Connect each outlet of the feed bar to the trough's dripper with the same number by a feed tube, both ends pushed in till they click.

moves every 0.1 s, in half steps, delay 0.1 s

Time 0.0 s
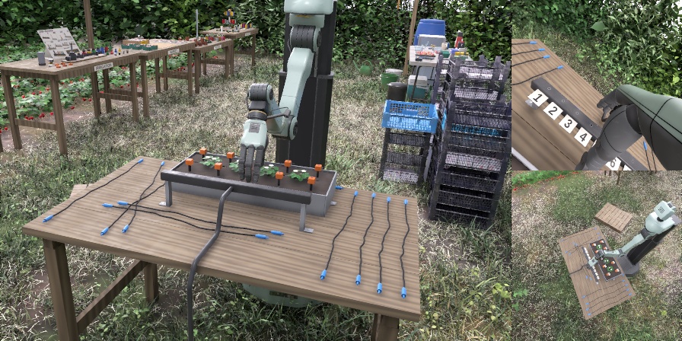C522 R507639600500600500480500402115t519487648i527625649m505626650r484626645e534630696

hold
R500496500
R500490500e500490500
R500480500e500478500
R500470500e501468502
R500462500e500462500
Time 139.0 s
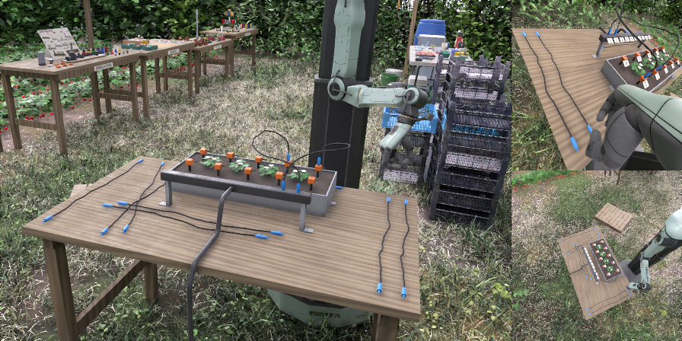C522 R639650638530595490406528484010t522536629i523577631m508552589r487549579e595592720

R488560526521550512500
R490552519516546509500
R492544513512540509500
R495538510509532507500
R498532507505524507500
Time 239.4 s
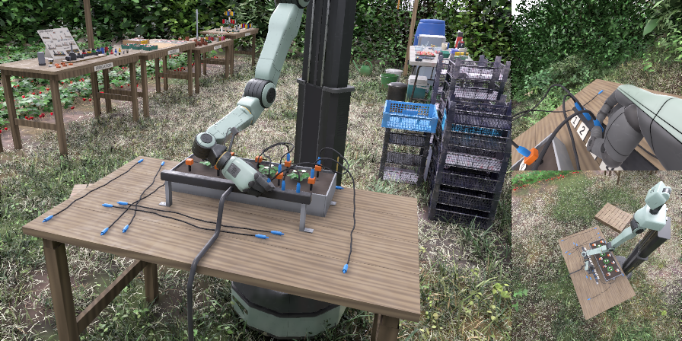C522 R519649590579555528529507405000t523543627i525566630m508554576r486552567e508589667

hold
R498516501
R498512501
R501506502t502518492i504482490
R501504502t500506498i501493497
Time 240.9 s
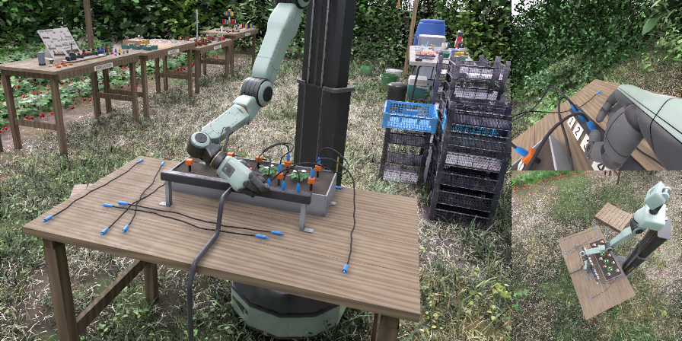C522 R513648588579555529529508405010t523535628i524575630m508553582r486550572e504587664

R464470487i500500501r500499505
R478480493t500502500m499500503r500499503
hold
hold
hold
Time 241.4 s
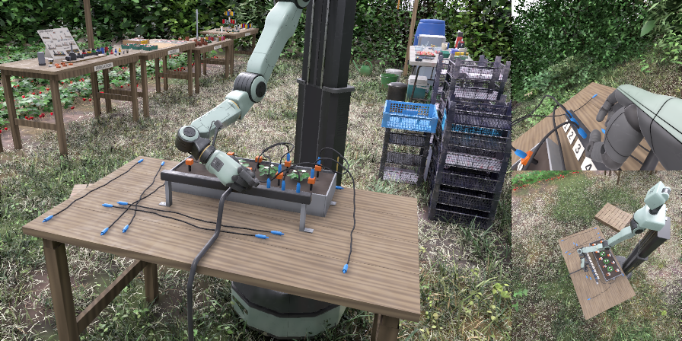C522 R506643585579555529529508405010t522536628i524577631m508552589r487548579e499582660

hold
hold
R498500501
hold
R499500498
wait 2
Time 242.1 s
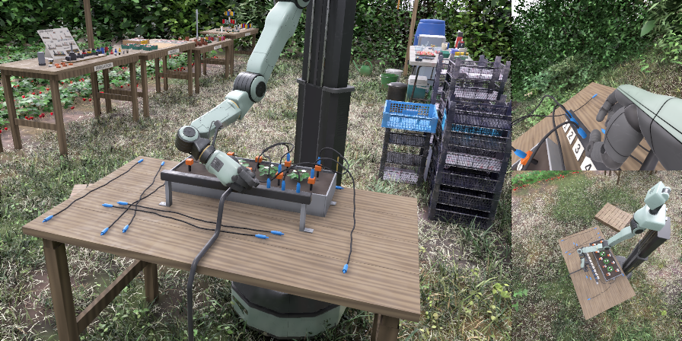C522 R506643585579555529529508405010t522536628i524577631m508552589r487548579e498582660

R497478499498500505500
R495458498494498513500
R485452493491496518500
R469456483491496522500
R448476474488496526500
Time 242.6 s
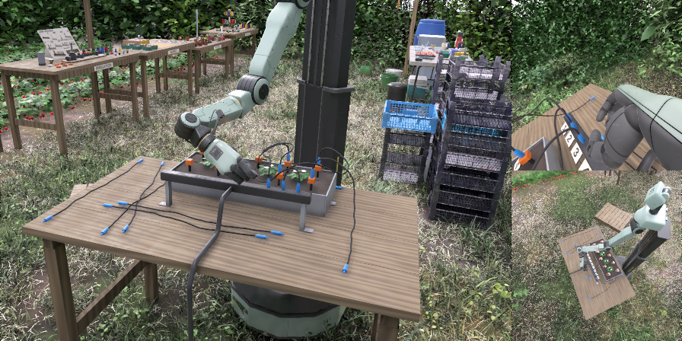C522 R502634583571565527530506405010t522536628i524577631m508552589r487548579e501585663

R436500468486494526500
R436516468488494526500
R443524471490496525500
R457530479489498523500
R469532485490498519500
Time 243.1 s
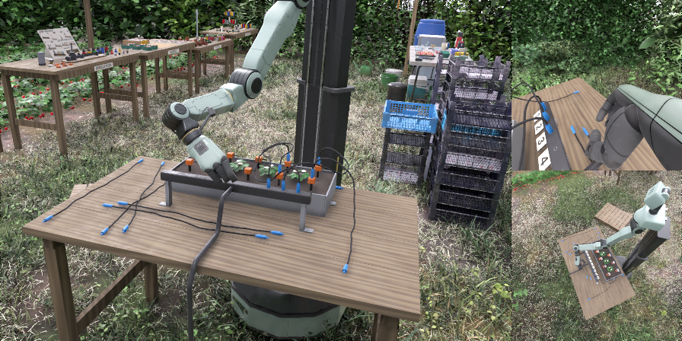C522 R487637576555581522533503406010t522536628i524577631m508552589r487548579e495578656

R479528488492498513500
R481524490495498510500
R489514493
R497504499499500503500
hold
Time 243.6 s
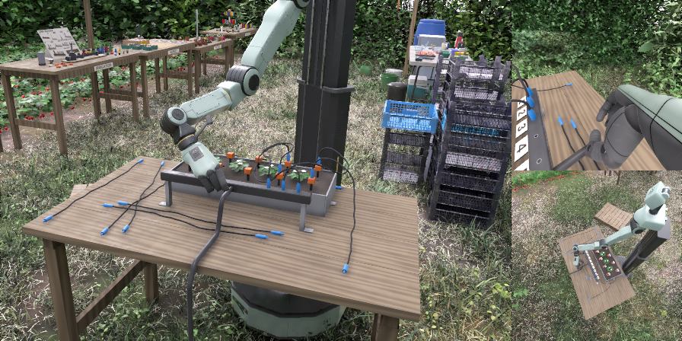C522 R480644572545588518535501406010t522536628i524577631m508552589r487548579e492575653

hold
hold
hold
B501500502
B503500508
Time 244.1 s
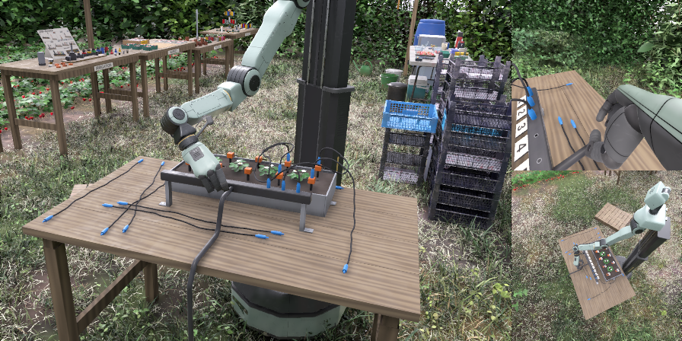C522 R480644572544588518535501406010t522536628i524577631m508552589r487548579e493575654

B504500517
B505500527
R501500497 B507500535
R503500497 B508500542
B510500549
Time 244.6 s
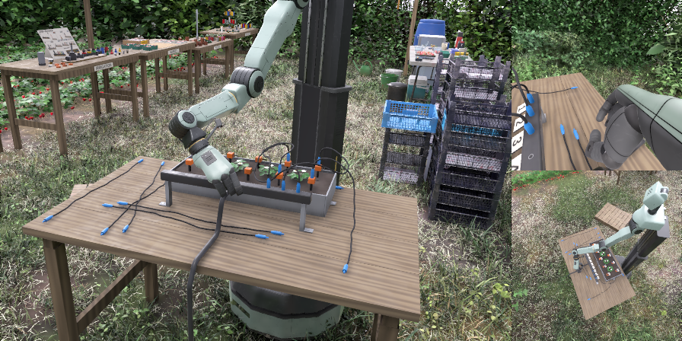C522 R492644564542588522543501410010t522536628i524577631m508552589r487548579e496575648

R502500499 B511501554
B512501559
B512501561
B512501563
B513501563
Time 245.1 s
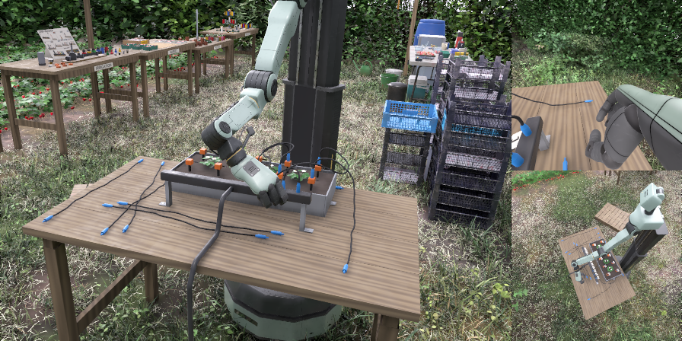C522 R523644550537588531562501422010t522536628i524577631m508552589r487548579e508575633

B513501563
B512501561
B511501558
B511501553
B510501547
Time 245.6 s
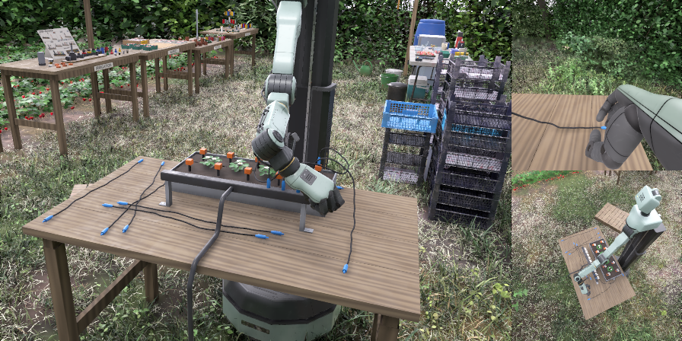C522 R558644544528588538579501439010t522536628i524577631m508552589r487548579e524575621

B508501540
R498500501 B506500533
B505500526
R498498501 B503500518
R496498501 B502500508
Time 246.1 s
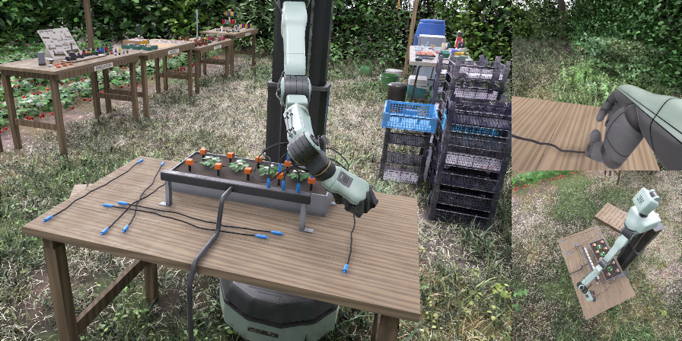C522 R578644544523588542586501450010t522536628i524577631m508552589r487548579e535575615

hold
R498500501
hold
hold
hold
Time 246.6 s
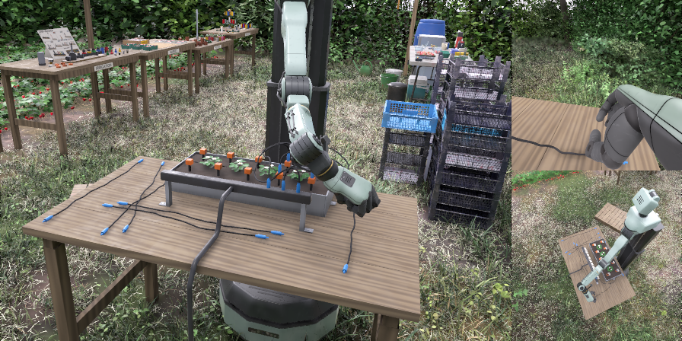C522 R579644544523588542587501450010t522536628i524577631m508552589r487548579e536575614

R500506500
R500518500e500518500
R500532500e501538502
R500546500e500544500
R500552500e501538496
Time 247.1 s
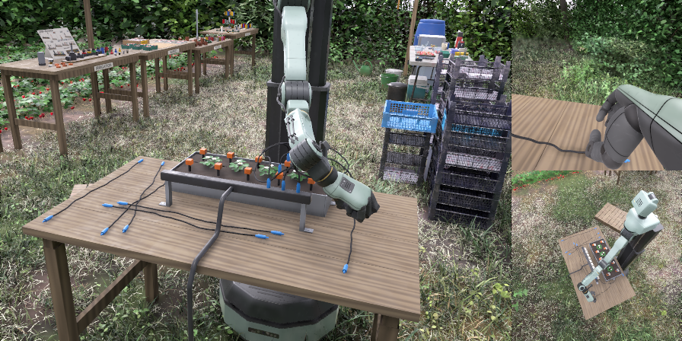C522 R579649544523588542587501450010t522536628i524577631m508552589r487548579e536579614

R500546500e499538498
R500540500e500540500
R500538500e501542502
R500538500e501542502
R500538500e501542502
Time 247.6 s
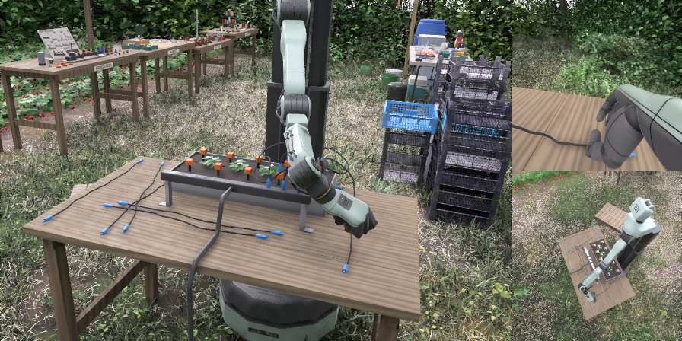C522 R579662544523588542587501450010t522536628i524577631m508552589r487548579e536590614

R500532500e499544504
R499520503e499534504
Re499514503
R500498500
hold
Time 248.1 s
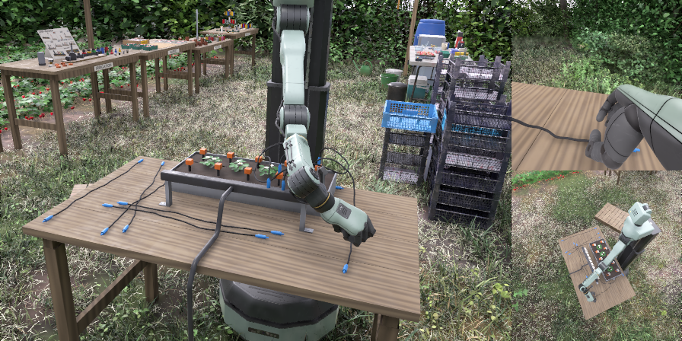C522 R579668544523588542587501450010t522536628i524577631m508552589r487548579e536600615

hold
hold
R490494482493498505500
R479488465486498509500
R472484451480496509500
R469484443474494509500
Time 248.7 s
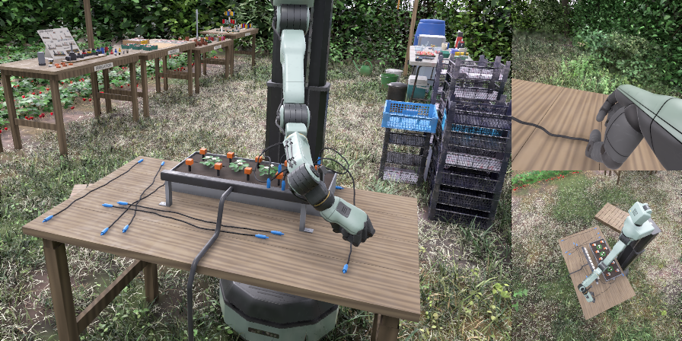C522 R577666540519591537587502451010t522536628i524577631m508552589r487548579e536598613

R469488435469494509500
R471496436468496507500
R474506445469496509500
R481516458472496510500
R488524472475498509500
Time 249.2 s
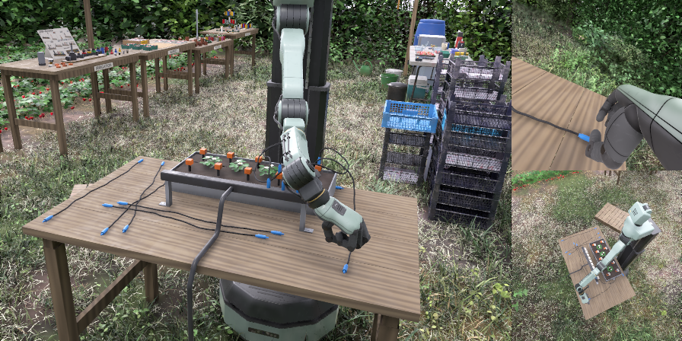C522 R568665522511599512590496456010t522536628i524577631m508552589r487548579e534593608

R495524487482500509500
R499516496489502506500
R500506500
hold
hold
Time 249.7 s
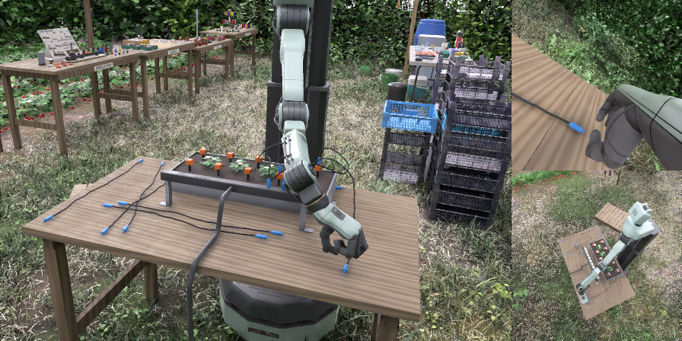C522 R566669517505600498590495457010t522536628i524577631m508552589r487548579e535596611

hold
hold
R501500502
hold
R501500502
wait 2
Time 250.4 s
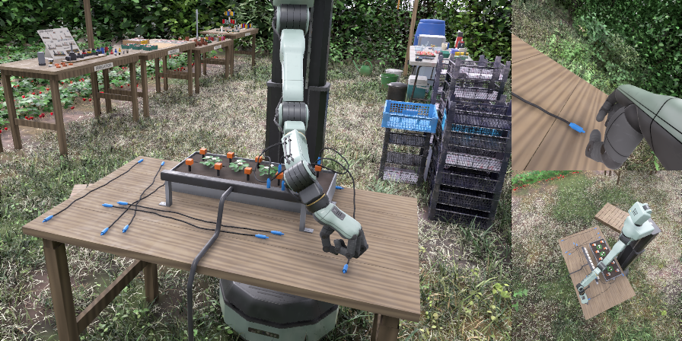C522 R566669518505600498590495457010t522536628i524577631m508552589r487548579e535596611

hold
R510520509500498500500
R518540521
R522554526500498500500
R520554521
R513542512
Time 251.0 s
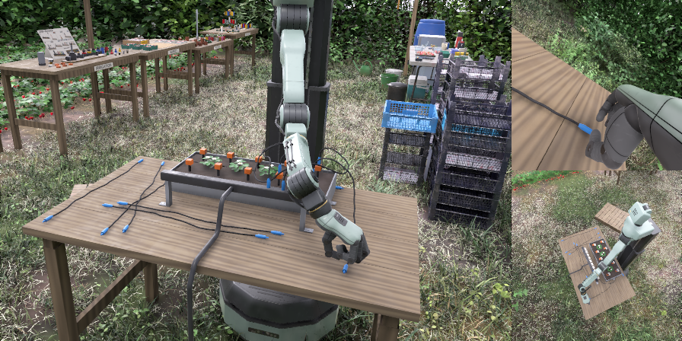C522 R569675521505600498590495458010t522536628i524577631m508552589r487548579e536598613

R504528505
R498518501
R498512501
R500506500
hold
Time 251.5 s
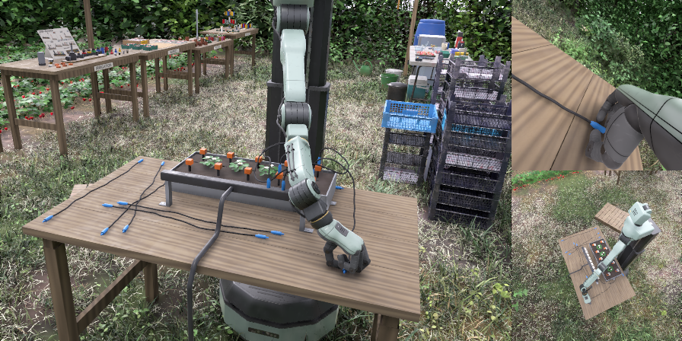C522 R571685523505600498591495458009t522536628i524577631m508552589r487548579e537596611

hold
Rt500500501i500498500
Rt500503501i501495500
hold
Rt499504500i500495500
Ri500495500
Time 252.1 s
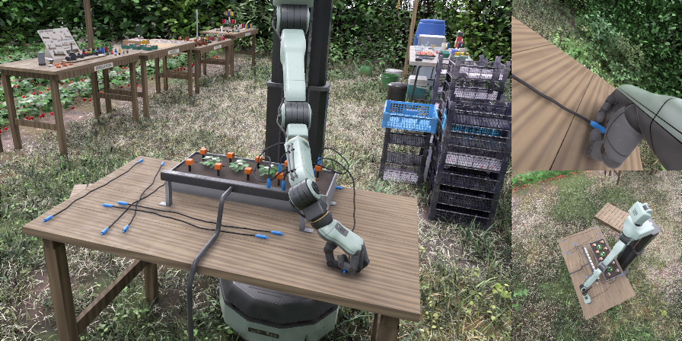C522 R571685523505600498591495458006t523538629i524573631m507552589r487548579e537596611

Rt500502500i500495500
Rt500502500i500495500
Rt500499500i500499500
Rt501501499i501498499m500500499r500500499
Rt501505497i501496497m500500496r500500497
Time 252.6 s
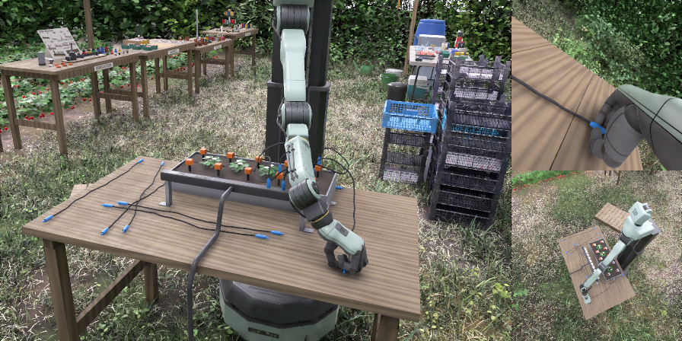C522 R571685523505600498591495458001t522540629i524568631m508552589r487548579e537596611

Rt501506497i501494497r500500496
Rm500500496r500500496
Rt501506499i501494498m501500496r500500497
Rt501506498r500500497
Rt501507498m500500496r500501497
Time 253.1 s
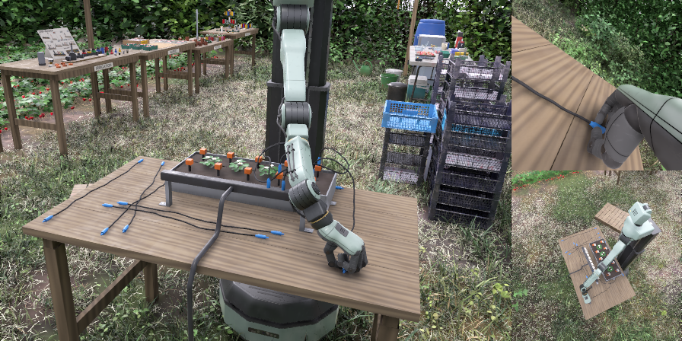C522 R571685523505600498591495458000t522541627i525567630m508553584r487548575e537596611

Rt501509497i501491496m500500496r500501497
R500496500t502516492i503485491
R500488500t503523487i504479486m500501497r500501498
R500480500i505479486r500501498
R498472501i505478485m500501498r500501498
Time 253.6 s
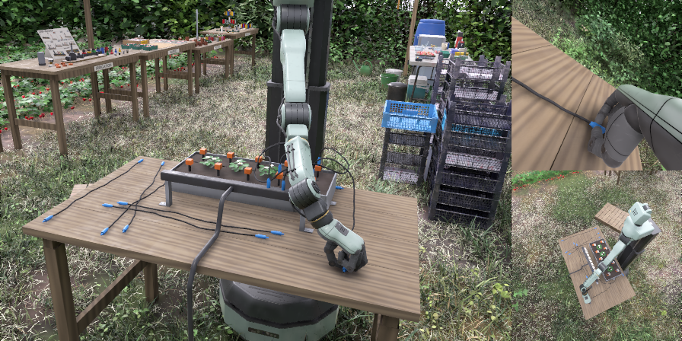C522 R571684523505600498591495458000t522543627i525566630m508553578r487550570e537597612

R497454503t504522488r500501498
R496438506
R498432511500498500500
R504432524
R511434537
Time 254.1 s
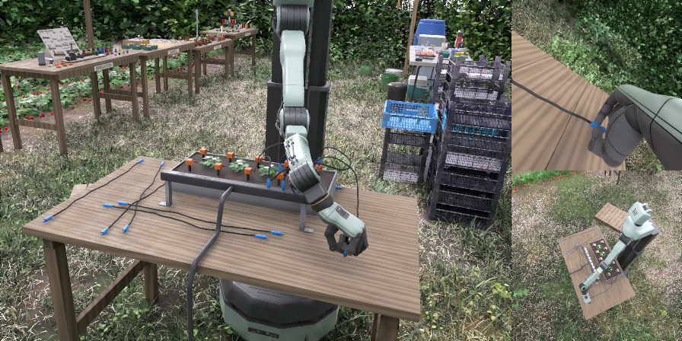C522 R571670524505600498591495459000t522543628i525566631m508554576r487551567e537603619

R519436548
R526436556
R530436561
R533438563
R531438565
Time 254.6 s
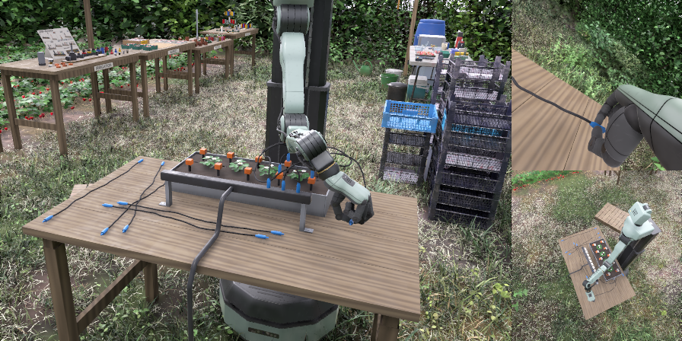C522 R575654536505600497591495459000t522543628i525566631m508554576r487551567e538612632

R532436567
R534436566
R531436565
R523438564
R512442564501500497500
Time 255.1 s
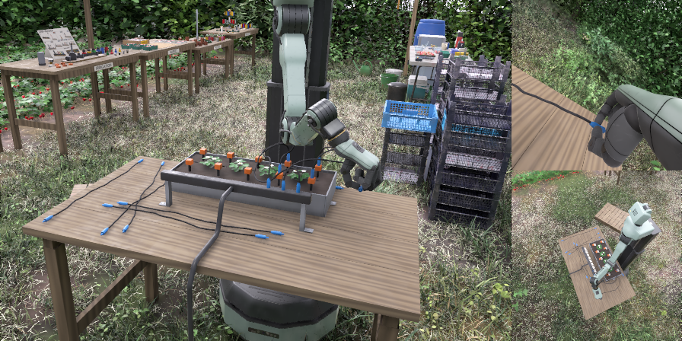C522 R584634556505600497591495459000t522543628i525566631m508554576r487551567e541617642

R490448561501502491500
R466454559499504485500
R445458555496506482500
R434460553495506480500
R429462552497504480500
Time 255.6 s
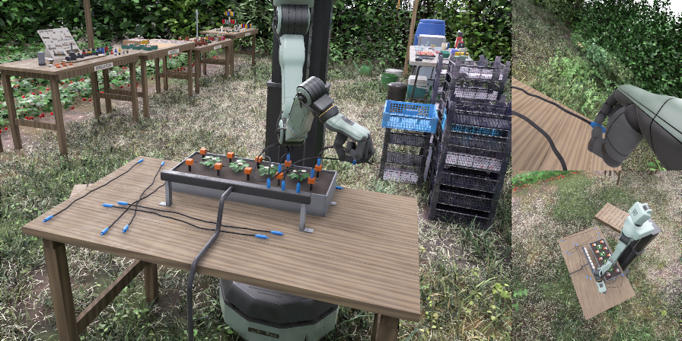C522 R581621572512599494589487456000t522543628i525566631m508554576r487551567e538621652

R427466551497504480500
R424470550495506480500
R424474548495508480500
R425486541490510482500
R427496534479512484500
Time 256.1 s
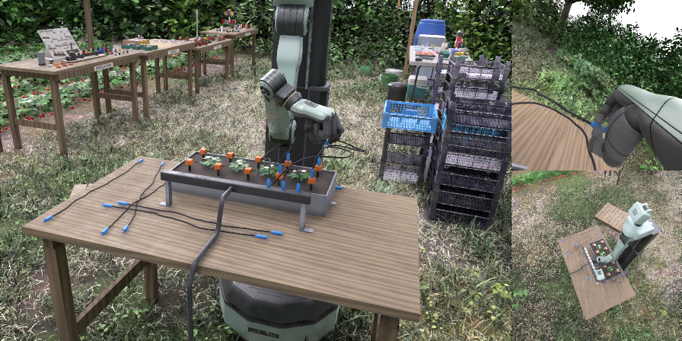C522 R559610587532594487581466452000t522543628i525566631m508554576r487551567e531625666

R428506530474514486500
R428514525472516487500
R427520521472518487500
R426522520471518489500
R424524520470518487500
